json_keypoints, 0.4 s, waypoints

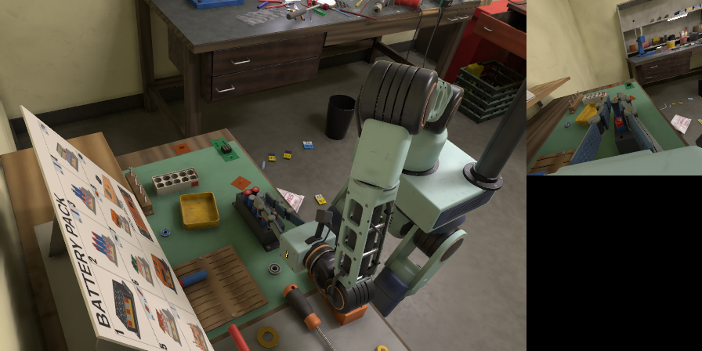R 379 -61 112, 0 -99 -14, -100 0 0, 17. Base. Camera 790 469 795, -44 -60 -67, -85 51 11
{"arm": {"points": [378.7, 57.7, 127.9, 397.5, -61.1, 111.4, 360.4, -61.2, 111.6]}, "base": [0.0, 0.0, 0.000]}

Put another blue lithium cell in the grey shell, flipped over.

{"arm": {"points": [378.8, 57.7, 113.5, 393.6, -61.1, 97.4, 364.3, -61.2, 97.6]}, "base": [-0.1, 0.1, 0.000]}
